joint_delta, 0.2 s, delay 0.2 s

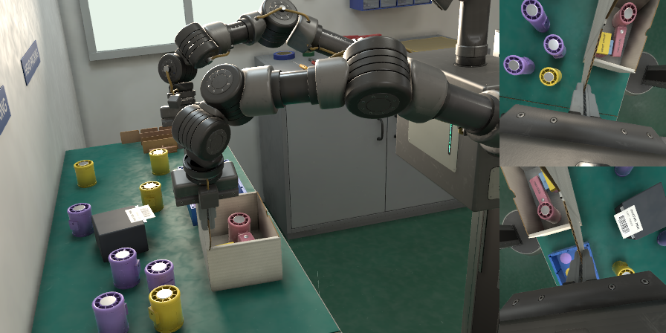R joints 120 13 -135 58 -61 54 -126, 668 -212 205, 1 23 -97, 100 -7 -1, 2. L joints 119 9 -136 55 -51 59 -120, 680 162 206, 0 -31 -95, -100 -1 1, 2. Torso joints 627. Base. Camera 775 1085 697, -18 -91 -39, -97 22 -7

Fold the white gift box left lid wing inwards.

R506565609616458367689501 L511573617636444341672501 B500500500
